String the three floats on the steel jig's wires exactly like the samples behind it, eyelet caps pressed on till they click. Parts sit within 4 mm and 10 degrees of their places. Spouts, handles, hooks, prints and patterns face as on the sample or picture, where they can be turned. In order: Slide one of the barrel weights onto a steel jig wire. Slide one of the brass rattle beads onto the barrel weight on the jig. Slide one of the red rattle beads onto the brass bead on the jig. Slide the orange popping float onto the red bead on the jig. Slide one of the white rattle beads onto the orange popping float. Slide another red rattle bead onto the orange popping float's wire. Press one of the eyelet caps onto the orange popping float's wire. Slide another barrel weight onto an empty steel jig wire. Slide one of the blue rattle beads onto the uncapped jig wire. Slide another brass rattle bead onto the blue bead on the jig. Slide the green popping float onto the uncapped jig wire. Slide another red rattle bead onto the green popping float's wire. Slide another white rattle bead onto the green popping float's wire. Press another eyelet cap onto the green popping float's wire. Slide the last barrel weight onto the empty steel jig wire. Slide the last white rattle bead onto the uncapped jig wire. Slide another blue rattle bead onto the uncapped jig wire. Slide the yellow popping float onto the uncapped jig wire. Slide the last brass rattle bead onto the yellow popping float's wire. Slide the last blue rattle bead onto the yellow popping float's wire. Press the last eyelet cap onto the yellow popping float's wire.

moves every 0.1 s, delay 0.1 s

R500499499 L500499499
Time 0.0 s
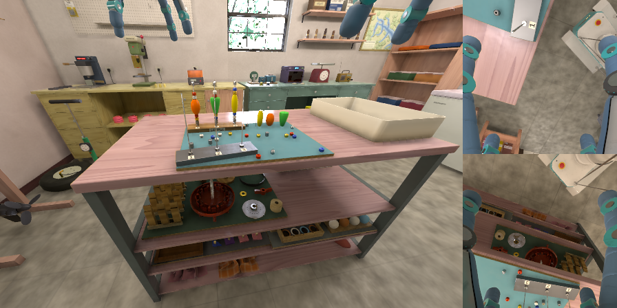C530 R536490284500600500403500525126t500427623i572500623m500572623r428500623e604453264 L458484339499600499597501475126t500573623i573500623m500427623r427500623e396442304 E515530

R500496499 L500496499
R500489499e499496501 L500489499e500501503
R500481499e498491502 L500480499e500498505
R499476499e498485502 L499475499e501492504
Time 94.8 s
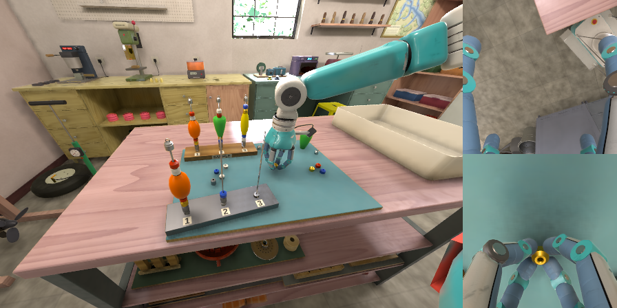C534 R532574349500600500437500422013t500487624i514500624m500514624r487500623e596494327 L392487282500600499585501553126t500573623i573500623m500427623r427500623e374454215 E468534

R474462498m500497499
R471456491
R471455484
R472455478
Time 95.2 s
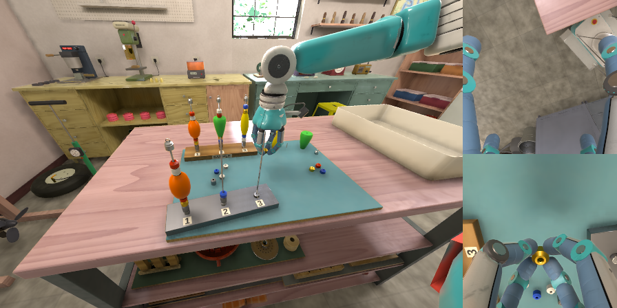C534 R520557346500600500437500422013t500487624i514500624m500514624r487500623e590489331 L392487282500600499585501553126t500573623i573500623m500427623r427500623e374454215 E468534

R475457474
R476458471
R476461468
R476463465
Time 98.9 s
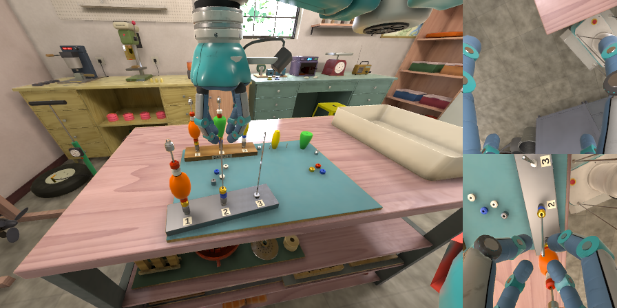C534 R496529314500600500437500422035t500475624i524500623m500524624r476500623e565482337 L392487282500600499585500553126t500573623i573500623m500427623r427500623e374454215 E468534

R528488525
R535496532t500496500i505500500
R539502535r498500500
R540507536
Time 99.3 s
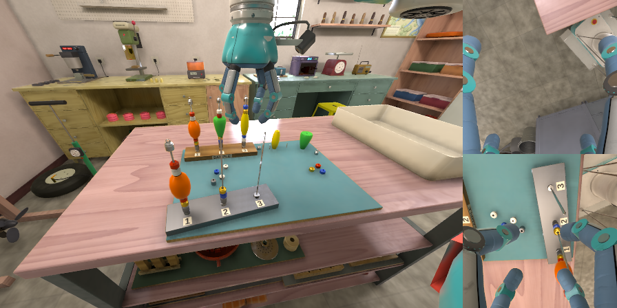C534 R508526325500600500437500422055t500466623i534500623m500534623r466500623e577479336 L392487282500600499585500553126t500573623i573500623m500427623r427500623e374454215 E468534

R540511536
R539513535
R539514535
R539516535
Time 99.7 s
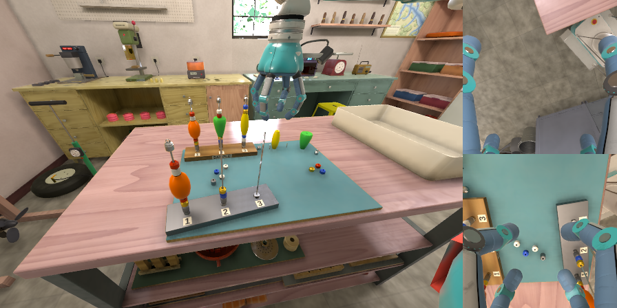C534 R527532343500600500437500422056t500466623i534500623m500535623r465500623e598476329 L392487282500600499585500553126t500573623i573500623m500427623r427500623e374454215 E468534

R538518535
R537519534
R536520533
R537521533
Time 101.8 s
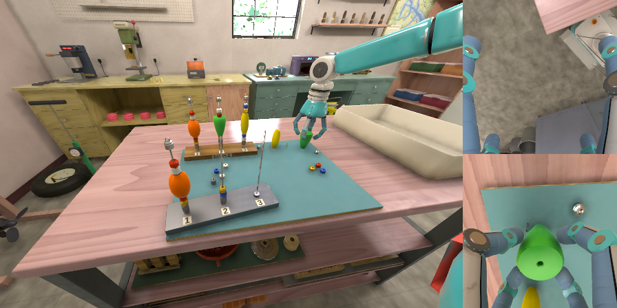C534 R569569383500600500437500422043t500473623i528500623m500529623r472500623e604489324 L392486282500600499585501553126t500573623i573500623m500427623r427500623e374454215 E468534

Rt500505500i495500500m500495500r505500500
Rt500505500i495500500m500495500r505500500
Rt500503500i499500500m500495500r501500500
Rt500503498i495500498m500495498r505500498
R501495500t500503498i494500497r506500497
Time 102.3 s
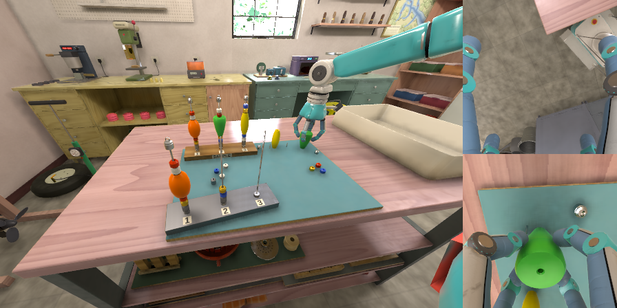C534 R569569383500600500437500422035t500476624i525500624m500525624r475500624e603489324 L392486282500600499585501553126t500573623i573500623m500427623r427500623e374454215 E468534

R501491500
R500484499i495500498r505500498
R499478498
R495472494
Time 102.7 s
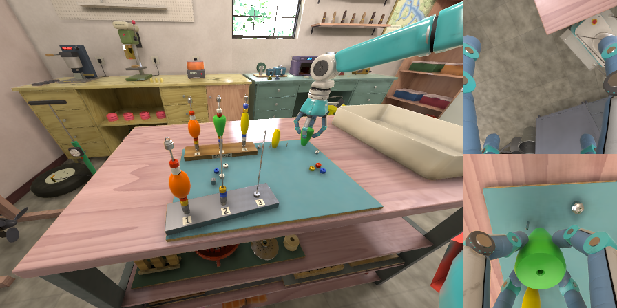C534 R569565383500600500437500422035t500476623i525500623m500525623r475500623e604487324 L392486282500600499585501553126t500573623i573500623m500427623r427500623e374454215 E468534

R488468488
R480466480
R473466474e506481498
R468469470e503482499
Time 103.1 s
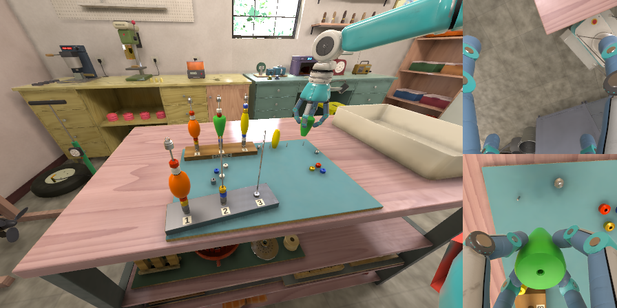C534 R561550375500600500437500422035t500476623i525500623m500525623r475500623e608478323 L392486282500600499585501553126t500573623i573500623m500427623r427500623e374454215 E468534

R467472467
R466473467
R465475467
R464476467
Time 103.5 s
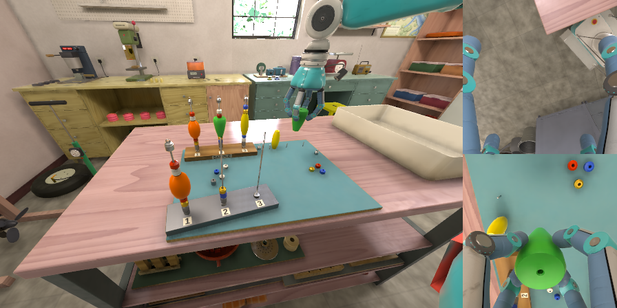C534 R546539361500600500437500422035t500476623i525500623m500525623r475500623e607474324 L392487282500600499585501553126t500573623i573500623m500427623r427500623e374454215 E468534

R464477466
R464478465
R465479465
R464480466
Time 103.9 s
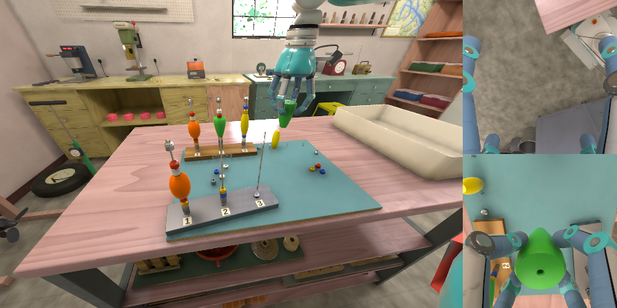C534 R530530346500600500437500422035t500476623i525500623m500525623r475500623e600474328 L392487282500600499585501553126t500573623i573500623m500427623r427500623e374454215 E468534

R463481465
R463481465e466498514
R464481465e464498513
R464482465
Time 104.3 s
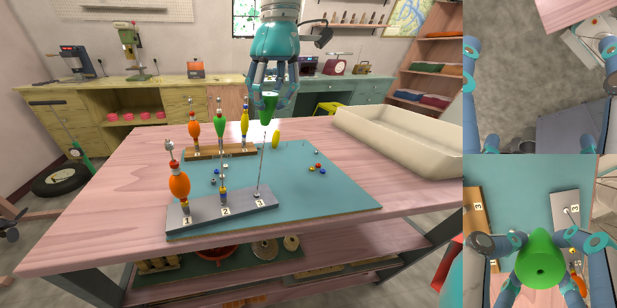C534 R516523333500600500437500422035t500476623i525500623m500525623r475500623e590474332 L392487282500600499585501553126t500573623i573500623m500427623r427500623e374454215 E468534

R463484465
R465486466
R468487468
R476492476
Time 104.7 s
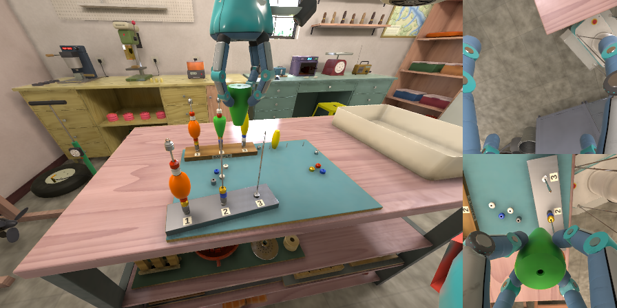C534 R500517318500600500437500422035t500476623i525500623m500525623r475500623e572474337 L392487282500600499585501553126t500573623i573500623m500427623r427500623e374454215 E468534

R484496484
R493498491
R498499497
hold
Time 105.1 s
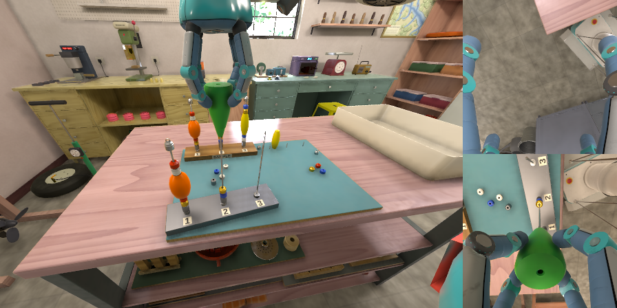C534 R494516312500600500437500422035t500476623i525500623m500525623r475500623e561474337 L392487282500600499585501553126t500573623i573500623m500427623r427500623e374454215 E468534

hold
R501505500
R501512500
R501512499
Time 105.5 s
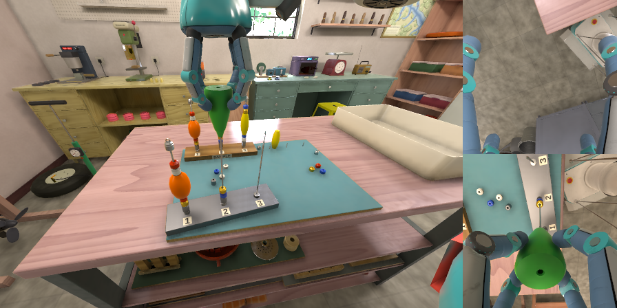C534 R494518313500600500437500422035t500476623i525500623m500525623r475500623e561475337 L392487282500600499585500553126t500573623i573500623m500427623r427500623e374454215 E468534

R501510499
R501512499501500500500
R501518499
R500527499
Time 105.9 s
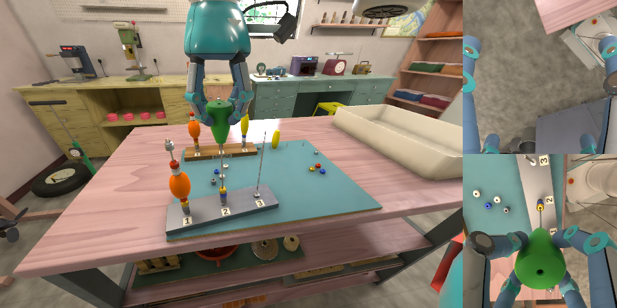C534 R494524313500600500437500422035t500476623i525500623m500525623r475500623e562478337 L392487282500600499585500553126t500573623i573500623m500427623r427500623e374454215 E468534

R500535499
R501538499
R501537499
R501530499
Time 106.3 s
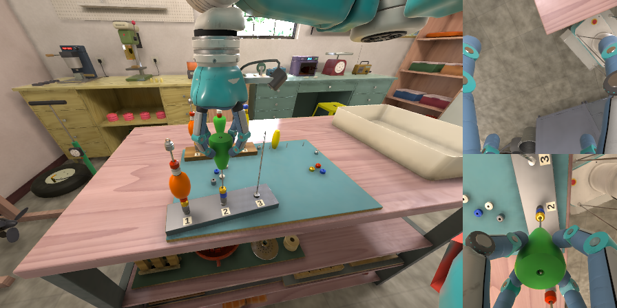C534 R494539313500600500437500422035t500476623i525500623m500525623r475500623e563486336 L392487282500600499585500553126t500573623i573500623m500427623r427500623e374454215 E468534

R500520499
R500509499
R501502499
hold
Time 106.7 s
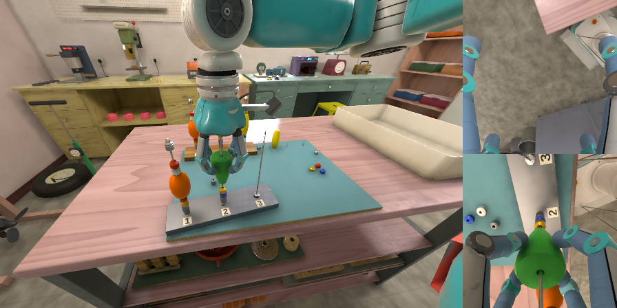C534 R494547313500600500437500422035t500476623i525500623m500525623r475500623e563492335 L392487282500600499585500553126t500573623i573500623m500427623r427500623e374454215 E468534

hold
R500499499i497500499m500497499r504500499
R500498500t500501500i499500500m500499500r501500500
R500491500t500499500i501500500m500501500r499500500
R501481499t500498500i502500500m500502500r498500500
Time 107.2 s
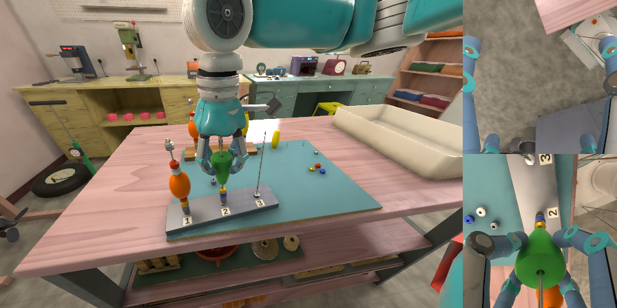C534 R494547313500600500437500422036t500476623i525500623m500525623r475500623e563492335 L392487282500600499585501553126t500573623i573500623m500427623r427500623e374454215 E468534

R501471499t500496500i503500500m500503500r497500500
R501465499t500495500i504500500m500504500r496500500
R502468500t500496500m500504500r496500500
R506473503t500497500m500502500
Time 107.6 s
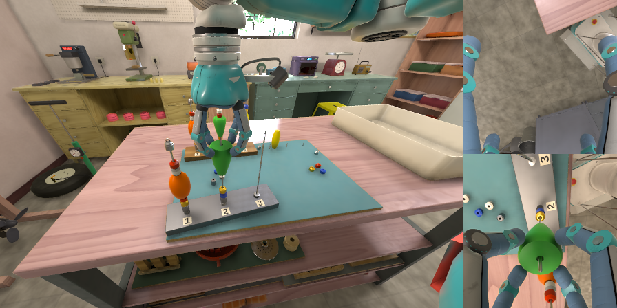C534 R494535313500600500437500422043t500472623i529500623m500529623r472500623e563486336 L392487282500600499585501553126t500573623i573500623m500427623r427500623e374454215 E468534

R514478507m500501500
R521482510i501500500
R520491509
R514499506m500501500
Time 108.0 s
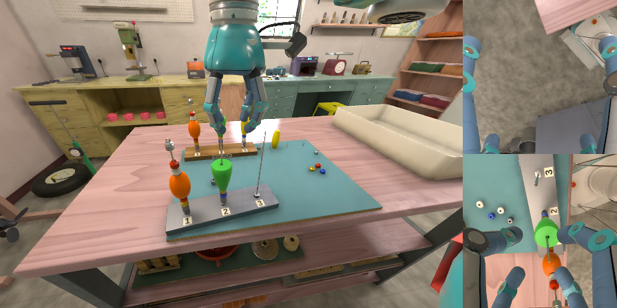C534 R502527317500600500437500422047t500470623i530500623m500530623r469500623e571480337 L392487282500600499585501553126t500573623i573500623m500427623r427500623e374454215 E468534

R507501503
hold
hold
hold
R507495502500500501500t500505500i495500500m500495500r505500500
